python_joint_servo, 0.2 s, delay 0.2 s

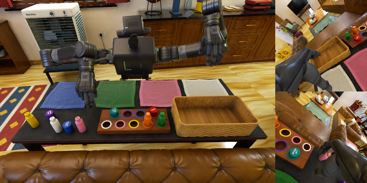R joints 140 47 -83 107 -99 90 -121, 595 -180 127, 0 0 -100, 100 0 0, 53, tips 15 13 124, 24 80 125, 6 81 125, -10 40 66, -21 39 59. L joints 160 67 -74 104 99 -111 39, 457 342 258, 0 0 -100, -100 1 0, 96, tips 15 12 123, 21 -106 124, 4 -106 125, -13 -107 122, -28 -104 102. Torso joints 38. Base. Camera 1077 21 572, -77 0 -64, 1 100 -2
right.servo_j([2.447, 0.814, -1.451, 1.865, -1.731, 1.570, -2.104])
right.gripper.move(0.053)
right.move_thumb(0.015, 0.013, 0.124)
right.move_index(0.024, 0.080, 0.125)
right.move_middle(0.006, 0.081, 0.125)
right.move_ring(-0.010, 0.040, 0.066)
right.move_little(-0.021, 0.039, 0.059)
left.servo_j([2.791, 1.175, -1.289, 1.817, 1.728, -1.937, 0.674])
left.gripper.move(0.096)
left.move_thumb(0.015, 0.012, 0.123)
left.move_index(0.021, -0.106, 0.124)
left.move_middle(0.004, -0.106, 0.125)
left.move_ring(-0.013, -0.107, 0.122)
left.move_little(-0.028, -0.104, 0.102)
torso.move(0.038)
base.move(0.000, 0.000, 0.000)

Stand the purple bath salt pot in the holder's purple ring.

right.servo_j([2.437, 1.078, -1.439, 1.835, -1.659, 1.494, -2.457])
right.move_thumb(0.015, 0.012, 0.124)
left.servo_j([2.790, 1.175, -1.290, 1.817, 1.727, -1.936, 0.673])
